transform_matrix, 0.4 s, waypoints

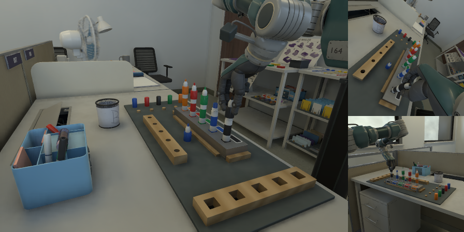R 506 -4 136, 3 6 -100, -7 -100 -7, 15, tips 12 33 126, 22 63 124, 4 64 123, -10 40 66, -21 39 59. Base. Camera 840 393 304, -38 -85 -36, -92 40 3
matrix: 0.997 -0.068 0.029 0.506 -0.070 -0.995 0.064 -0.004 0.025 -0.066 -0.998 0.136; gripper: 0.015; thumb: 0.012 0.033 0.126; index: 0.022 0.063 0.124; middle: 0.004 0.064 0.123; ring: -0.010 0.040 0.066; little: -0.021 0.039 0.059
base: 0.000 0.000 0.000

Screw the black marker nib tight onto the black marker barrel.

matrix: 0.530 -0.845 0.070 0.505 -0.848 -0.530 0.021 -0.005 0.020 -0.070 -0.997 0.134; gripper: 0.000; thumb: 0.013 0.049 0.122; index: 0.022 0.057 0.123; middle: 0.004 0.057 0.120; ring: -0.010 0.040 0.065
